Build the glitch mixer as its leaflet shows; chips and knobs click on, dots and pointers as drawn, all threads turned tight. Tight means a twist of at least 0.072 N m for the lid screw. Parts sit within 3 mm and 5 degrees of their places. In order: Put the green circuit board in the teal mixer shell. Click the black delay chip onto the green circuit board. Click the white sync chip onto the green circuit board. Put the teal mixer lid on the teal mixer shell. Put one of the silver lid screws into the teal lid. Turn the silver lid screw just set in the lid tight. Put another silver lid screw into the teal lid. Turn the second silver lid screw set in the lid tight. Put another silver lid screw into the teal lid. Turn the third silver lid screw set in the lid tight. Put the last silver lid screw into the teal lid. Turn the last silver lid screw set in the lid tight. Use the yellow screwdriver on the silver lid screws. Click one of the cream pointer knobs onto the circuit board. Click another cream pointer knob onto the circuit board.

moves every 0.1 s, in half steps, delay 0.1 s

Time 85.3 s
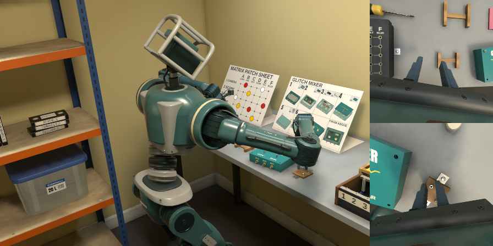C522 R607708601500600500597500475019e585650530 L542684686543588518538500408040e462628726

hold
hold
hold
hold
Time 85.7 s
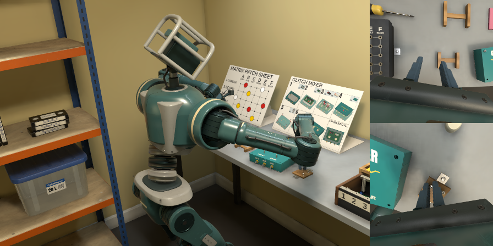C522 R607708601500600500597500475008e585650530 L542684686543588518538500408040e462628726

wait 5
R500490500
R500480500500494500500
R496474500500458500500
R490470502501418498500
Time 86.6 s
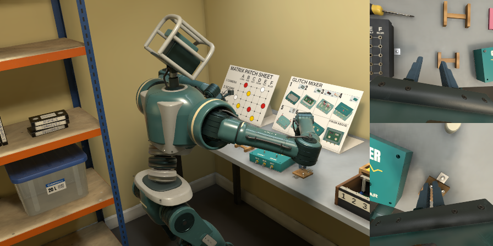C522 R607706601500600500597500477008e586650530 L542684686543588518538500408040e462628726

R477458501501402498500
R461448504499402497500
R444456507501402498500
R433472507500400500500
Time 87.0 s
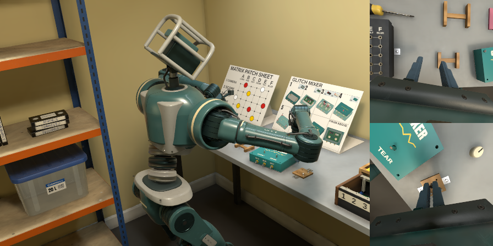C522 R601697602501600500590499544008e586646529 L542684686543588518538500408040e462628726

R430492508500400500500
R436510509500400500500e503496506
R456516506500400500500e502498508
R476514503501402498500
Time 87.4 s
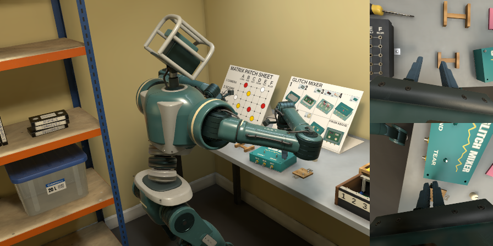C522 R587694604500600500534500594008e587644530 L542684686543588518538500408040e462628726

R488510501501400498500
R497504501501400498500
R502500501500400500500
R500500500500408500500
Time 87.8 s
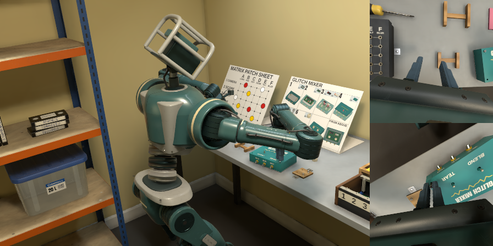C522 R584697604500600500460500592008e587644530 L542684686543588518538500408040e462628726

R500500500501444498500
R500500500501480498500
hold
hold
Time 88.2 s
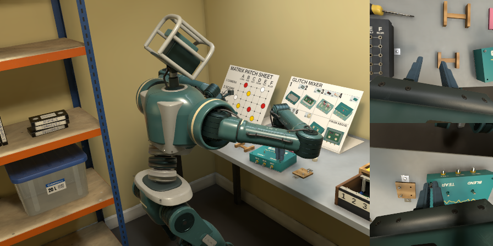C522 R584697604500600500424500565008e587644530 L542684686543588518538500408040e462628726

R501500498
R502502496
R502506496
R501508498
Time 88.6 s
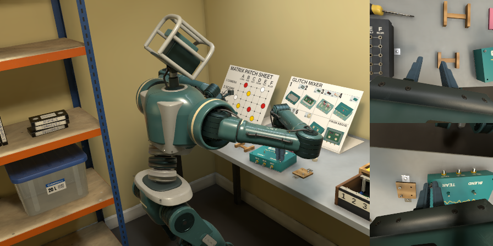C522 R584697604500600500424500565008e587644530 L542684686543588518538500408040e462628726

R501508498
hold
R500508500
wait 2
R500504500
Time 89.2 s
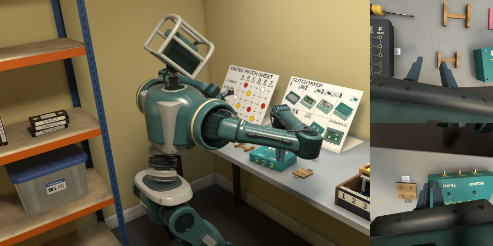C522 R584697604500600500424500565008e587644530 L542684686543588518538500408040e462628726

R501500498
R500496500
R500494500
R500494500
hold
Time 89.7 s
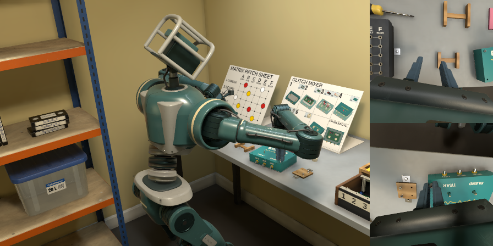C522 R584697604500600500424500565008e587644530 L542684686543588518538500408040e462628726

hold
hold
R502502501
R502504501
R500508500
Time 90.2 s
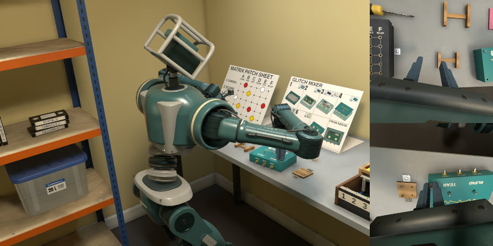C522 R584697604500600500424500565008e587644530 L542684686543588518538500408040e462628726

R500510500
hold
R500508500
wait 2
R500504500
R500500500
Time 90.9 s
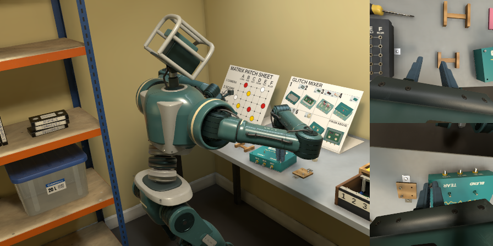C522 R584697604500600500424500565008e587644530 L542684686543588518538500408040e462628726

R500496500
R500494500
hold
R500498500
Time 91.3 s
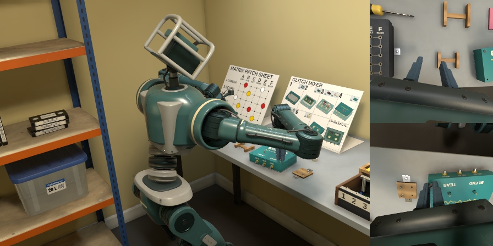C522 R584697604500600500424500565008e587644530 L542684686543588518538500408040e462628726

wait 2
R500502500
R500504500
R498506499
R497508501
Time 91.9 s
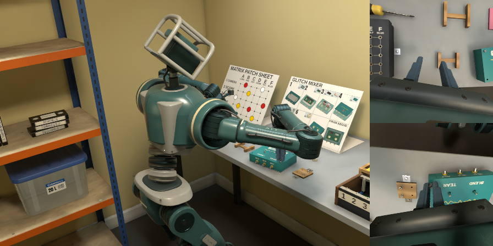C522 R584697604500600500424500565008e587644529 L542684686543588518538500408040e462628726

R500506500
R500506500
R500508500
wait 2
R500504500
R500500500
R500496500
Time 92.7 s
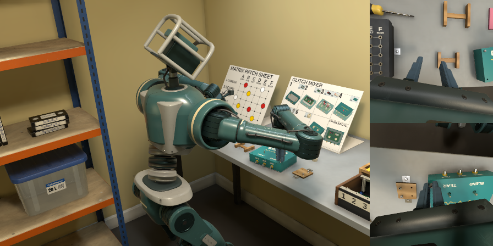C522 R584697604500600500424500565008e587644529 L542684686543588518538500408040e462628726

R500492500
hold
hold
hold
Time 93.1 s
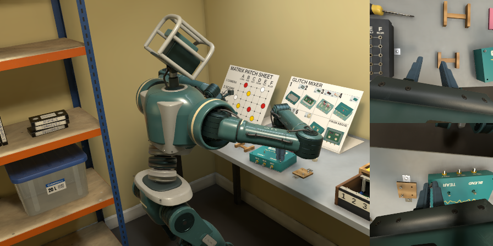C522 R584696604500600500424500565008e587644530 L542684686543588518538500408040e462628726

R500502500
R501504498
R501508498
R501508498
R500506500
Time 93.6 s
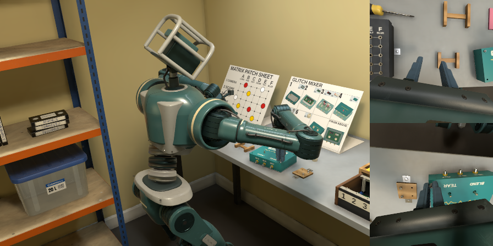C522 R584697603500600500424500565008e587644529 L542684686543588518538500408040e462628726

R500508500
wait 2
R500504500
R500500500
R500496500
R500494500
R500494500
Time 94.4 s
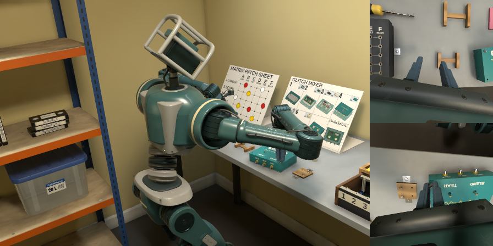C522 R584697603500600500424500565008e587644529 L542684686543588518538500408040e462628726

hold
hold
hold
R499502502
R498504504
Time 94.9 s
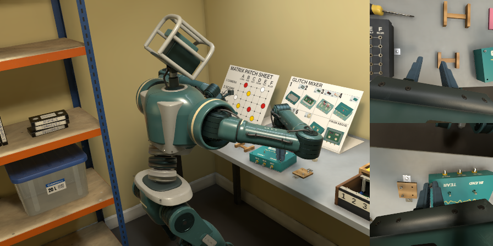C522 R584696603500600500424500565008e587644529 L542684686543588518538500408040e462628726

R498508504
R498508504
R499508502
R500506500
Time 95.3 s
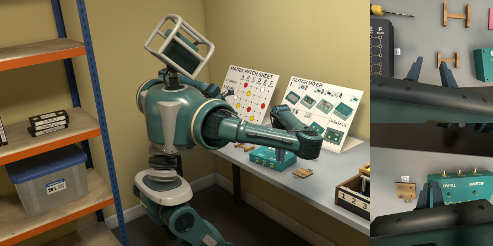C522 R584698604500600500424500565008e587644530 L542684686543588518538500408040e462628726

hold
hold
R500504500
R499508502
R499508502
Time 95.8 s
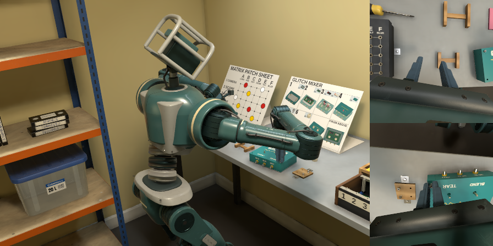C522 R584699604500600500424500565008e587645530 L542684686543588518538500408040e462628726

R500508500
hold
hold
R500506500499550502500
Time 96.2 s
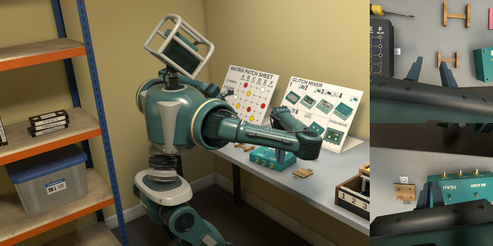C522 R584700604500600500424500565008e587645530 L542684686543588518538500408040e462628725

R502506501499598502500
R502504501499614502500e500502500
R502504501499618502500
R503504499499618502500
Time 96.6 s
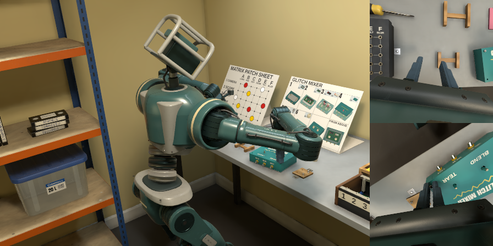C522 R584700604500600500483500599008e587646530 L542684686543588518538500408040e462628725

R503504499499618502500
R503504499499618502500
R503504499499616502500
R503504499499618502500
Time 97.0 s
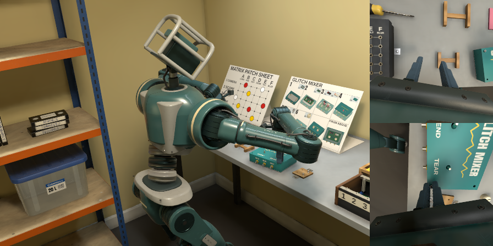C522 R584700605500600500566500575008e586648530 L542684686543588518538500408040e462628726

R501504498499618502500
R502502496498618504500
R502502496498618504500e498504499
R501502498496618503500
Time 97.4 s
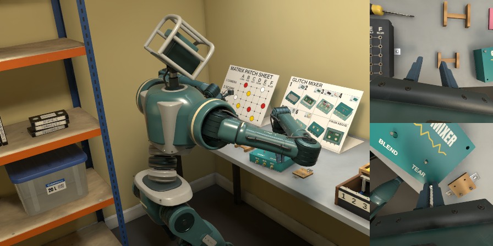C522 R584700605500600501600500496008e585650530 L542684686543588518538500408040e462628726

R501502498496616503500
R501502498499616502500
R498502499499618502500
R498502499498616504500
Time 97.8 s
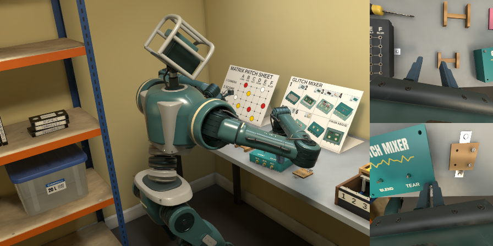C522 R584700604501600500559500419008e585652530 L542684686543588518538500408040e462628725

R498502499498614504500
R500502500498616504500
R500500500499616502500e498506499
R500500500499616502500
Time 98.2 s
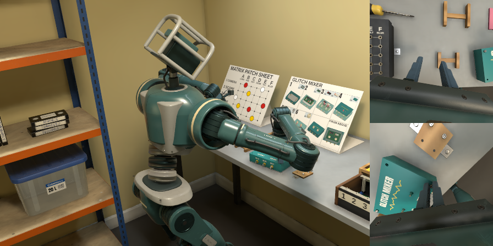C522 R584700604500600500475500403008e584655531 L542684686543588518538500408040e462628726

R499500502498616504500
R499500502498616504500
R499500502499600502510
R499500502502516501507
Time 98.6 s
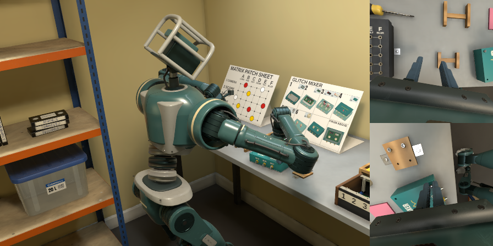C522 R584700604500600499410500457008e583657531 L542684686543588518538500408040e462628726

R500500500501428498500
R501500498501390498500
R500500500501384498500
R500500500501384498500
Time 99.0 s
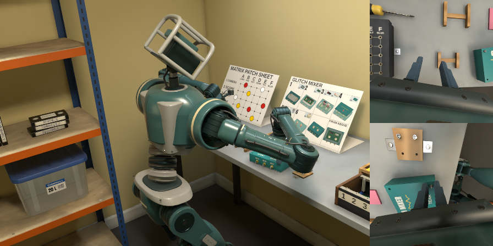C522 R584700604500600500442500419015e584657531 L542684686543588518538500408040e462628725

R500500500501382498500
R500500500502384496500
R500500500502384496500
R500500500501384498500
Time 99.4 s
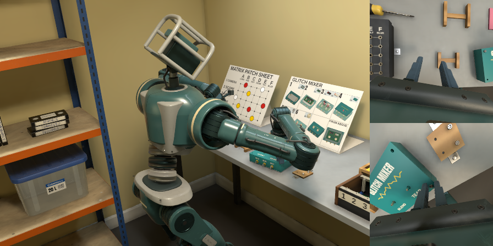C522 R584700604501600500527500404015e584654531 L542684686543588518538500408040e462628726

R500500500501382498500
R500500500501382498500e505482498
R500500500501384498500
R500500500501384498500
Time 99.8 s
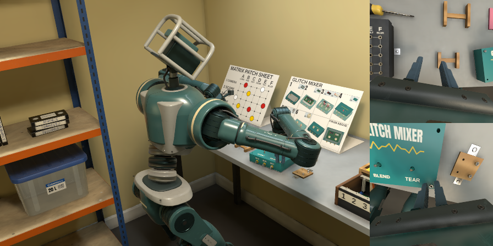C522 R584700604500600500592499461015e585651530 L542684686543588518538500408040e462628726

R500500500501384498500
R500498500503384499500
R500500500501382498500
R500500500501382498500
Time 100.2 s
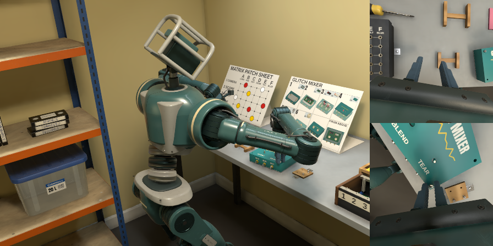C522 R584700604500600500588500547015e586649530 L542684686543588518538500408040e462628726

R500500500501384498500
R500500500501384498500
R500500500501384498500
R500500500501384498500
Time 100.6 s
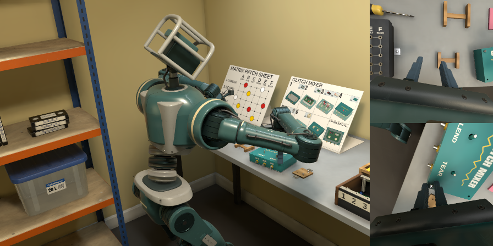C522 R584700604500600500518500598015e586647530 L542684686543588518538500408040e462628725

R500500500501384498500
R500500500501384498500
R500500500501384498500e503486499
R500500500501384498500
